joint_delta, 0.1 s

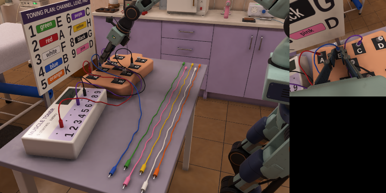R joints 6 57 14 70 -21 19 11, 810 35 121, 57 7 -82, 8 -100 -2, 19. Torso joints 386. Base. Camera 133 965 549, 38 -78 -49, -90 -44 -1

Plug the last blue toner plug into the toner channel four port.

R463450471522511558544520 B500500500
